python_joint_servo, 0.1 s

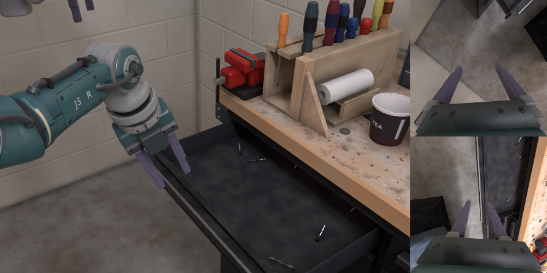R joints -28 40 -10 130 21 -71 131, 232 -234 220, 35 6 -94, 93 -16 33, 36. L joints 29 69 -34 113 -108 90 -5, 299 302 335, 6 -5 -100, -63 -78 0, 80. Torso joints 808. Camera -11 -708 652, 45 69 -56, 83 -55 -1
right.servo_j([-0.483, 0.705, -0.173, 2.261, 0.373, -1.236, 2.281])
right.gripper.move(0.036)
left.servo_j([0.505, 1.201, -0.596, 1.978, -1.880, 1.563, -0.092])
left.gripper.move(0.080)
torso.move(0.808)

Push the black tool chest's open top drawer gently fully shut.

right.servo_j([-0.521, 0.525, -0.268, 2.139, 0.069, -1.002, 2.309])
right.gripper.move(0.000)
left.servo_j([0.504, 1.202, -0.595, 1.978, -1.878, 1.561, -0.093])
